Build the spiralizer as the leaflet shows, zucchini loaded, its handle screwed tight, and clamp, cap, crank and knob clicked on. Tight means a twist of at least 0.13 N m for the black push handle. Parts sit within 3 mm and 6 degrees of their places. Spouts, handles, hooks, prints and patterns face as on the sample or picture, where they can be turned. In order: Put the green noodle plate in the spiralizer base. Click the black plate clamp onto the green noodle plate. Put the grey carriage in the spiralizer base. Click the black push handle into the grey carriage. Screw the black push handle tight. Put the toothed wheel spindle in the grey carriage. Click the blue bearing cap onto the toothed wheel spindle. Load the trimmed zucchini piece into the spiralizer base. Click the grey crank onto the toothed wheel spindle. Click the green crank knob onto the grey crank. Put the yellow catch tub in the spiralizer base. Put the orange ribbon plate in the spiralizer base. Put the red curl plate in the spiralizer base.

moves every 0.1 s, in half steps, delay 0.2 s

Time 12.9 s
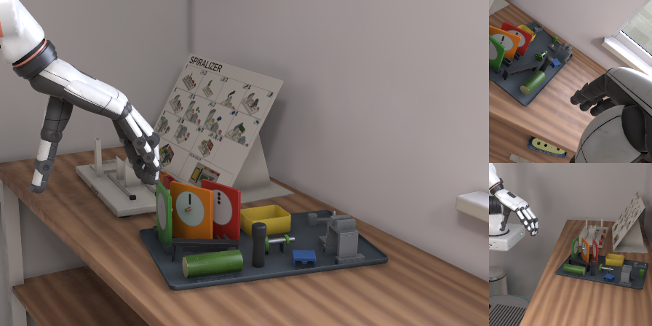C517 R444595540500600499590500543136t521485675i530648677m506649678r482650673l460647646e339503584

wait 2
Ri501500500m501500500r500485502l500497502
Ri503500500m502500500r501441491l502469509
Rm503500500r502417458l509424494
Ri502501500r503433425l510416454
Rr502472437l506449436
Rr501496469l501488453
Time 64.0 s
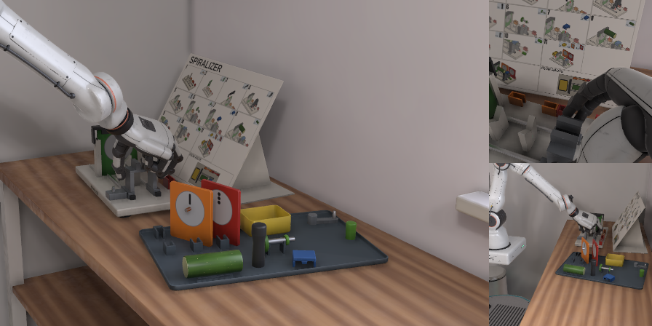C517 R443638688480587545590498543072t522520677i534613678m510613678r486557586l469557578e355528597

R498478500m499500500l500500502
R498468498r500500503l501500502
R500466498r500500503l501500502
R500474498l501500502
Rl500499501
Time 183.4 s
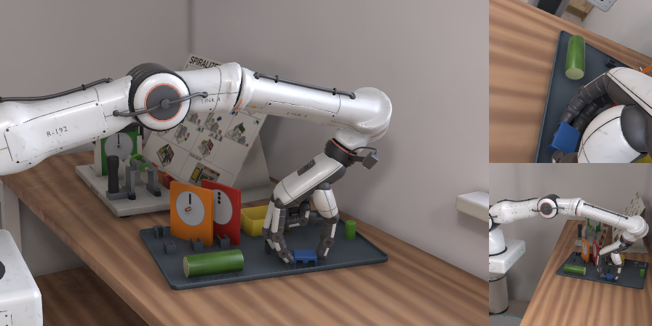C517 R533652605511599500401511498039t522537676i534598678m509597677r486558591l470556582e464571573

R502504498r500500496
Rr500501496l501501497
Rm500485495r500501496l500501497
R502500498
R502480498r499501496l500501497
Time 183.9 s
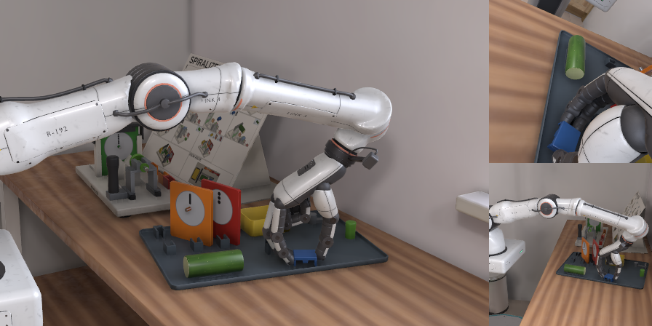C517 R533652605511599500401511498038t521538676i533597677m508597677r486558584l470558576e464571573

R502456500
R498436498r500501497l500501498
R491432497500496500500r500502498
R472430493499486504500
R452428490497474507500
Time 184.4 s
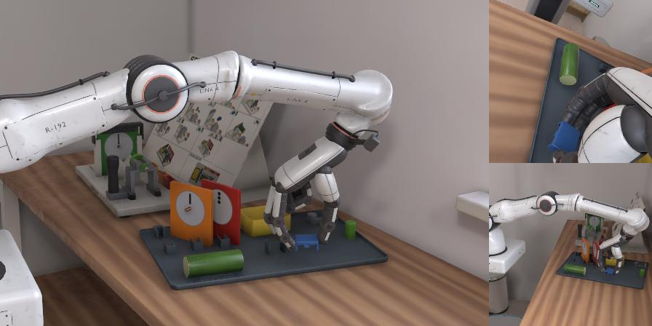C517 R533640605512599501401512497038t521538676i534597677m509597677r486559580l469559573e463566572

R443438489499468506500
R444452491499466506500
R448464495501464506500
R453472498501462504500
R455476498503462504500
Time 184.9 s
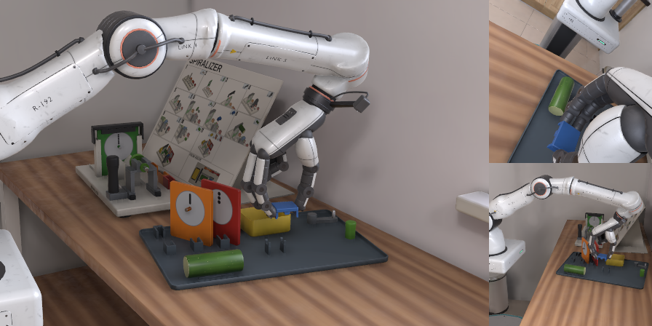C517 R520625604507600504406508468038t521538676i534597677m509597677r486560580l469559573e452546573

R460478501503464504500
R462482502505462503500
R465484506504462501500
R467486508504464501500
R469486509504464501500
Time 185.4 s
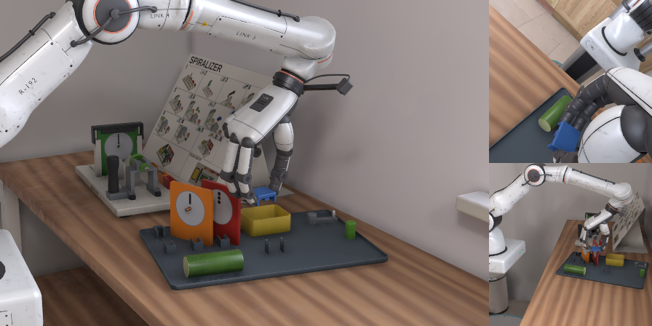C517 R509620605504599511423509437038t521538676i534597677m509597677r486560580l469559573e441534573

R471488509504464501500
R471488511504464501500
R472490515504464501500
R474490517504464501500
R474492517506464501500
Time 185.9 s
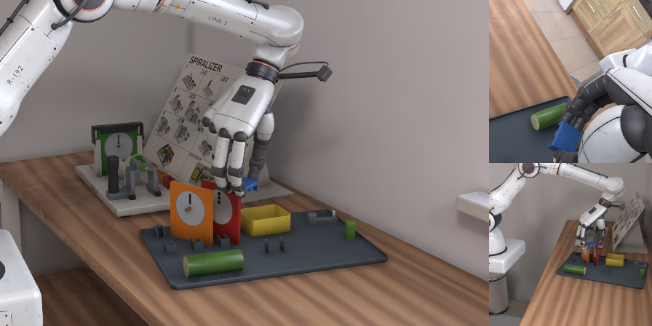C517 R502617609498599515450513414038t521538676i534597677m509597677r486560580l469559573e432526573

R477492518506464501500
R477492520504464501500
R477492522504464499500
R475494522506464499500
R476494524506464501500
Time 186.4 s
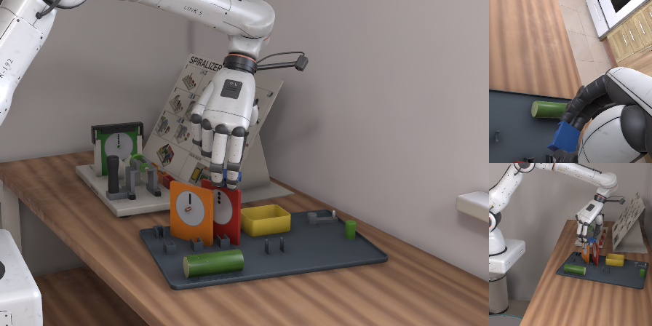C517 R495615615491598518483517403038t521538676i534597677m509597677r486560580l469559573e424521573

R476494526504464501500
R478494528504464499500
R478494528506464499500
R476494528506464499500
R477494530504464499500
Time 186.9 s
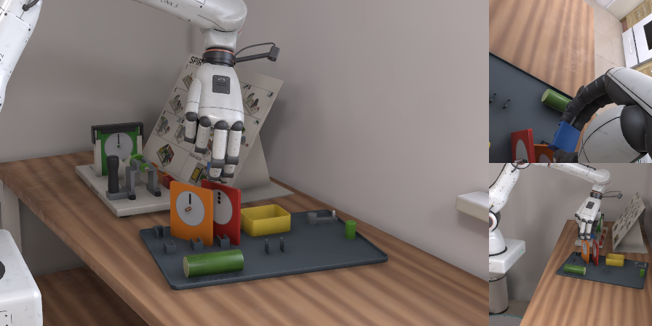C517 R489614623485597518514520403038t521538676i534597677m509597677r486560580l469559573e418518573

R475496533504464499500
R475496535506464497500
R475496535506464497500
R474494537504464499500
R474496537504464499500
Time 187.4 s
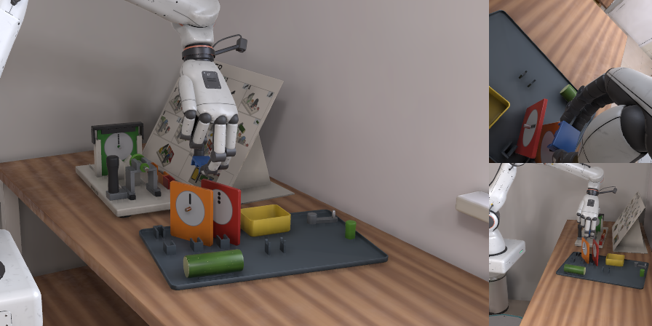C517 R482613634480597515551523417038t521538676i534597677m509597677r486560580l469559573e411515572

R472496537504464497500t501528492m499484494r499501499
R472496539504464497500
R473496541504464497500
R471498542506464497500
R469496542506464497500
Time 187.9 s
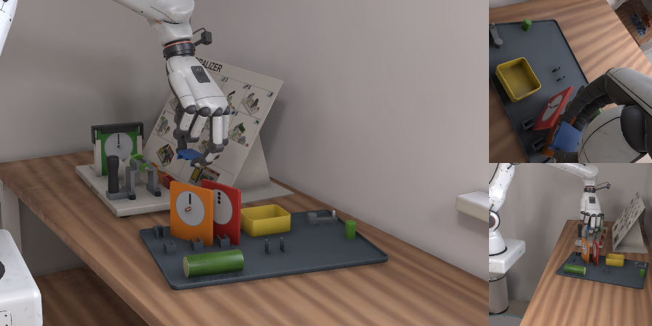C517 R475613645477597509577524440038t521538676i533597677m508597677r485561579l469559573e406514573

R469496542504464497500
R467498544504464497500
R465500545504464497500
R465498545505464495500
R465500546505464495500
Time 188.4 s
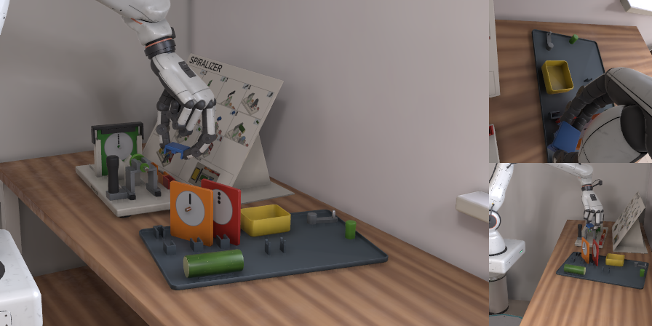C517 R466613658477597502593522471038t521538676i533597677m508597677r485561579l469559573e402513574

R461500547505464495500
R461500547505464495500
R459502547505464495500
R458504550505464493500
R458506550505464493500
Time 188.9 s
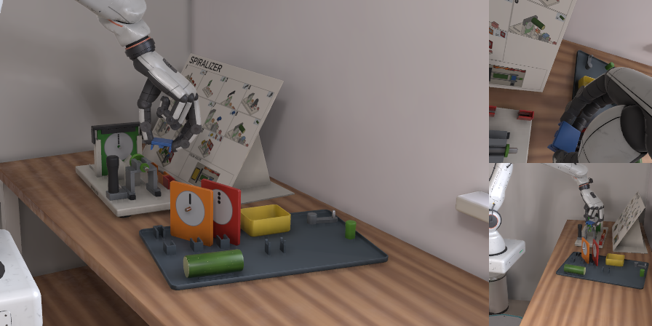C517 R457614671482598498598518503038t521538676i533597677m508597677r485561579l469559573e399513575

R456510550505464493500
R453518549505466493500
R457526546505468493500
R467530532503476495500
R481532517504486497500
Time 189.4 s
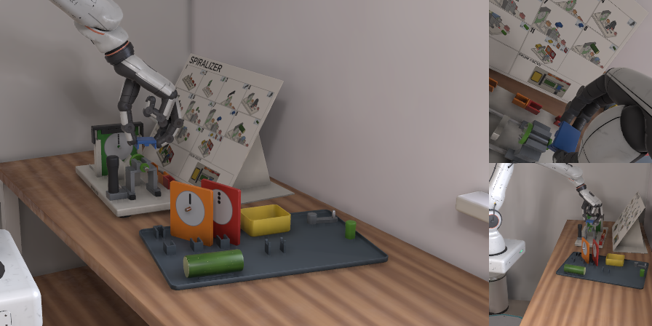C517 R446617685490599495592511536038t521538676i533597677m508597677r485561579l469559573e396514578

R493520505
hold
hold
hold
hold
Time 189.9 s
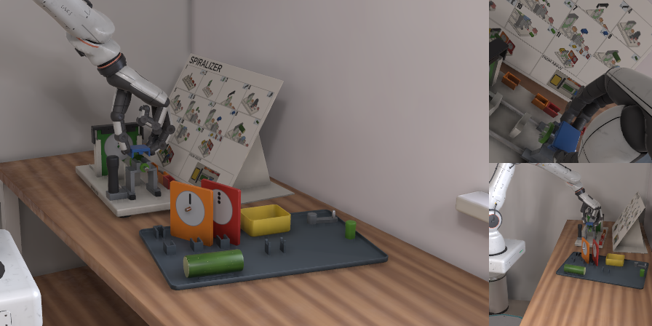C517 R442623689493600495589509545038t521538676i533597677m508597677r485561579l469559573e395515581

R502498498
hold
R502498498
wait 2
R506504499
R510508500502502502500
R506506499
hold
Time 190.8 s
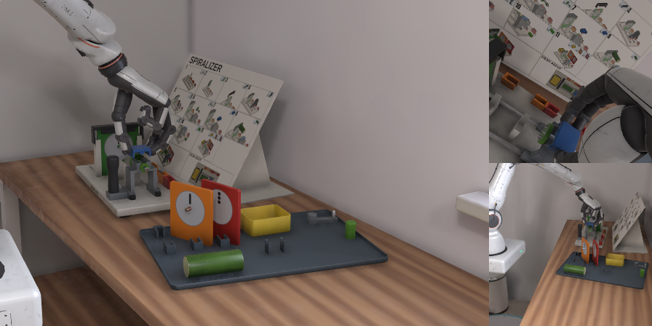C517 R443624690492600496589509545038t521538676i533597677m508597677r485561579l469559573e396516582

hold
R500498498
hold
R500504498
R497512496
R497520496
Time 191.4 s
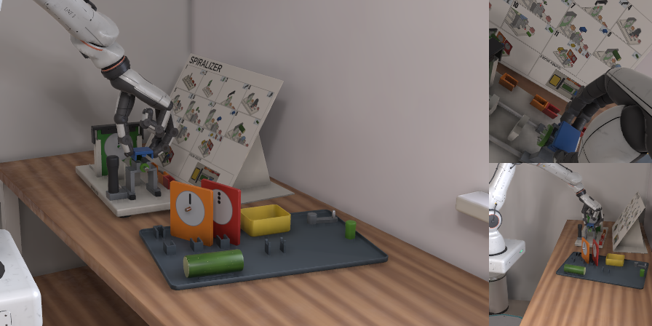C517 R444625690492600497589509544038t521538676i533597677m508597677r485561579l469559573e396516582

R500520498
R500512498
hold
R499500496500500502500
hold
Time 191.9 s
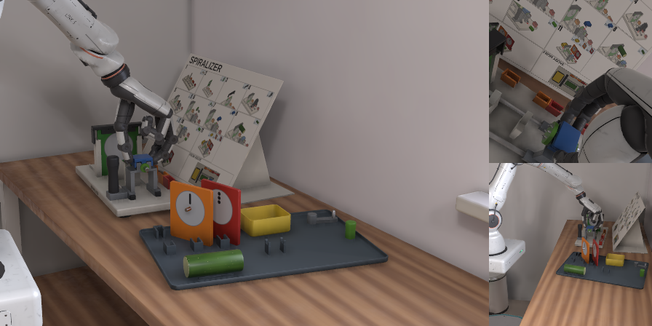C517 R444629690492600497589509545038t521537676i533597677m508597677r485561579l469559573e397517583

hold
R500506498t503533490i499484496m500482493
R500510498t504536489i498483496m499481493
R500510498t504537488m499481493
hold
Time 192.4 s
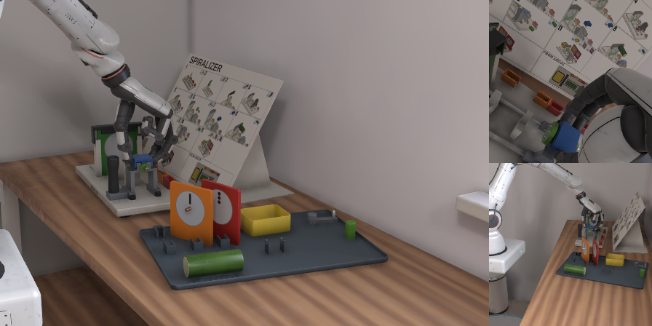C517 R444629690491600497589509545038t521537676i534596677m509596677r485561579l469559573e397517583

R499510496i498483495
hold
R499512496
R497516494
R497522492
R497522492
R497522492t505539487m500483495
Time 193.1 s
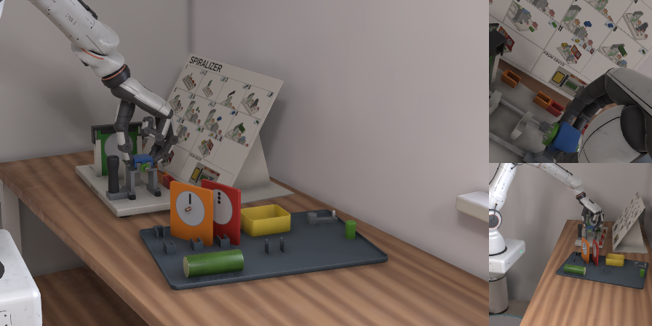C517 R444629690492600497589509545038t520537676i533596677m508596677r485561579l469559573e397517583

hold
hold
R496528490
R496532489
hold
hold
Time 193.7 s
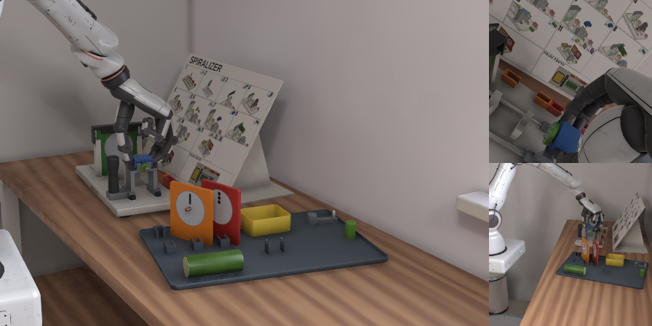C517 R444630690492600498589508545037t521537676i533596677m509596677r485561579l469559573e397517583

R497518492
R497508494
R499500496
R499492496
R499492496
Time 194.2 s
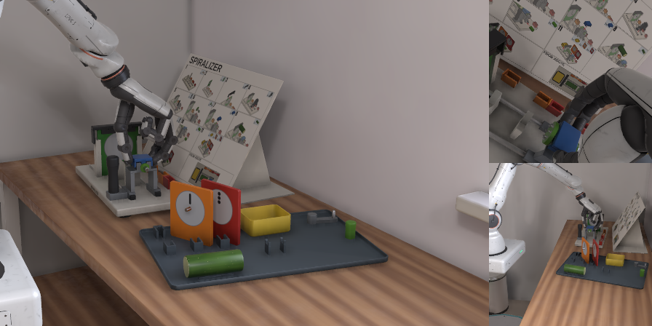C517 R444629690492600497589509545038t521537676i533596677m509596677r485561579l469559573e397517583

R500492498
hold
hold
R500494498m499481493
R500492498
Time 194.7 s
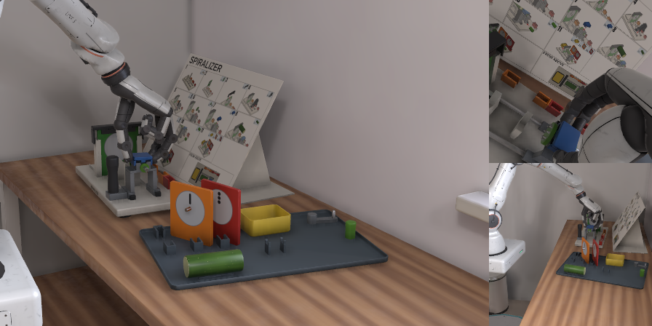C517 R444628690491600497589509545038t521538676i533596677m509596678r485561579l469559573e397517583

hold
hold
R500498498
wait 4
R500504498
R499510496t503529491i498487497m500486495
R499508496t501510498i499496499m500495499
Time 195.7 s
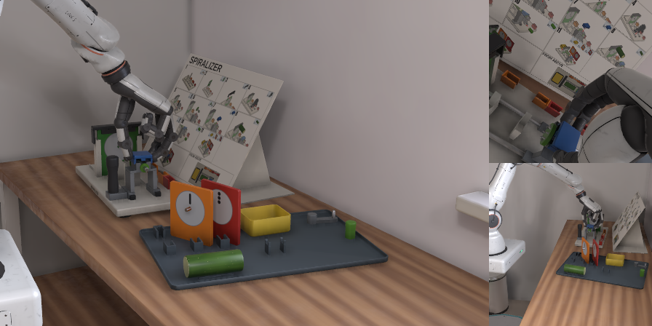C517 R444627690491600497589510545038t521537676i533596677m508596678r485561579l469559573e397517583

Rt500499500i500501500m500501500
Rt500499500
Rt500499500i500502500m500502500
Rt500499500i500502500m500502500
Rt500495500i500504500m500504500r500499502l500499502
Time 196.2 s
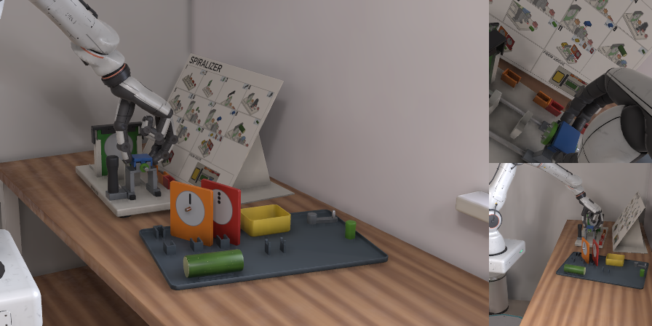C517 R444629690491600497589509545042t521535677i533598677m509598678r485561579l469559573e397517583

Rt500495500i500504500l500500504
Rt500497500i500502500r500497508l501497507
Ri500499500r500498506l501499504
Rt500504500m500497500r500498511l502497508
Rt500506500i500497501m500495500
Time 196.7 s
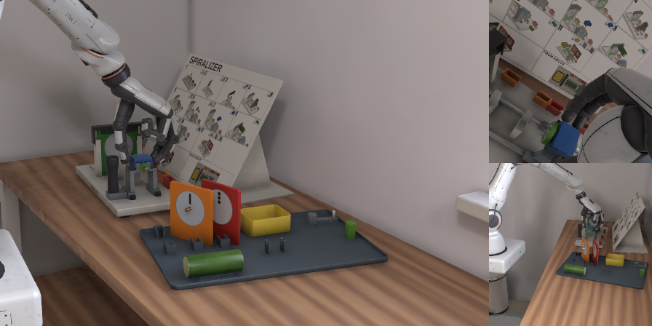C517 R444629690491600497589510545051t521530677i533603677m509602678r485558585l469557578e397517583

Ri500497501r500500505l501499504
Rt500505500i500496500m500495500
Rt500499500i500494500m501500500
Ri500498500m500501500
Rt501515497i499494499m500493498r500500498l500500498
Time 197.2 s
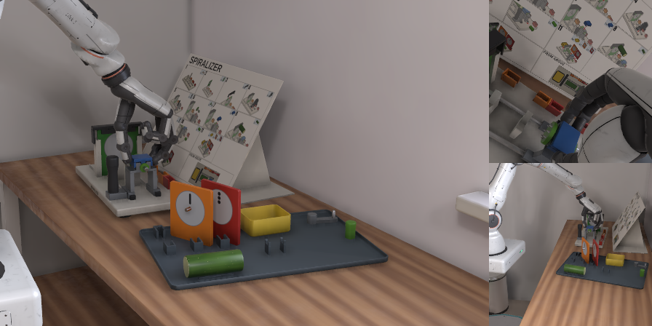C517 R444629690491600497589510545042t521535677i533599678m509597678r486557594l470555585e397517583

Rt503531491i499487496m499486495r500500496l501500496
Rt504541486i498481494m499481493r500500496l501501496
Rt504539487r500500496l501501496
Ri498480494m499480493r500500496l501501496
Rr500501496
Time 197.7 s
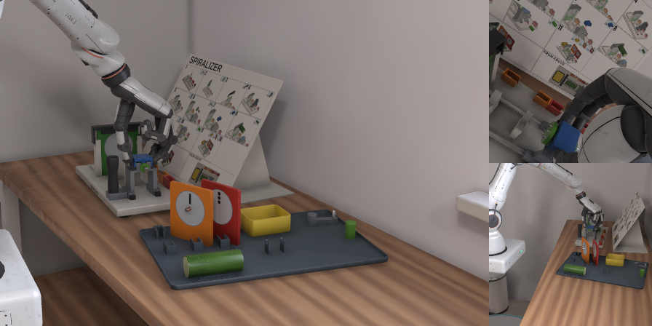C517 R444629690491600497589510545038t521538676i534597678m509597678r486557590l470556581e397517583

Rr500501496l500501497
R500498498r500501496l500501497
R500500498
Rr500501497l500501497
hold
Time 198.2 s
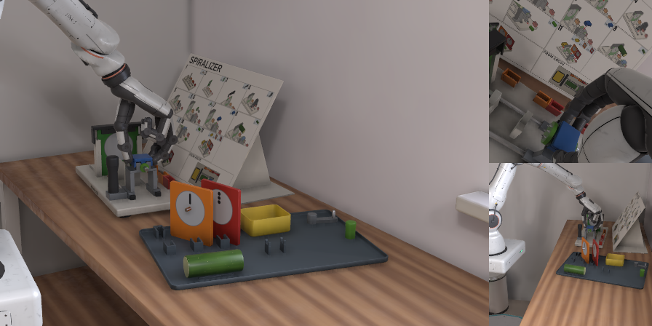C517 R444629690491600497589510545038t521537676i534596678m509596678r486558583l470558575e397517583

Rr499502498l500501498
hold
hold
R500506498r500502499
R500510498
R499510496
